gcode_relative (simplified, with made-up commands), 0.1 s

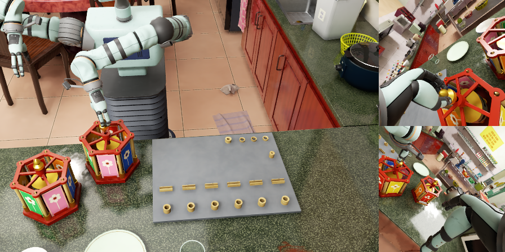R 387 -340 354, 0 0 -100, 100 0 0, 81, tips 13 -10 103, 18 89 104, 3 90 105. L 565 -69 228, -1 0 -100, -87 -49 1, 13, tips 12 -28 104, 19 -53 104, 3 -54 103. Base. Camera 1476 159 1036, -73 6 -68, 8 100 0

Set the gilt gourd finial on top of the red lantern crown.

T2 G91 G1 X0.2 Y0.8 Z-0.3 A0.0 B0.0 C0.0 S0.0
